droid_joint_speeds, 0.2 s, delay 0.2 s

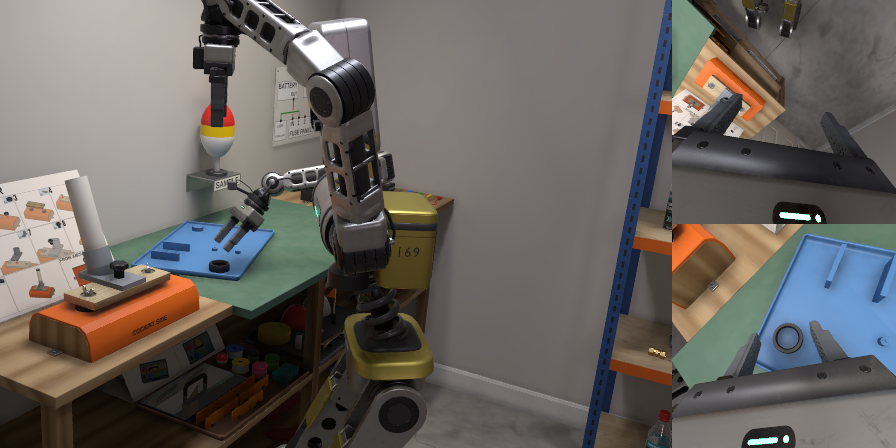R joints 89 122 -104 119 -74 41 -34, 319 -464 83, 62 23 -75, 35 -94 0, 69. L joints 169 21 -127 73 156 -115 43, 308 147 514, 0 0 -100, 0 100 0, 110. Torso joints 404. Base. Camera 241 1430 696, -11 -95 -28, -99 10 7

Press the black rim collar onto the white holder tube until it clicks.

[-0.04, -0.20, -0.39, -0.14, -0.02, -0.41, -0.11, 0.37, 0.00, 0.00, 0.00, 0.00, 0.00, 0.00, 0.00, 0.00, 0.000, 0.000, 0.000, 0.00]
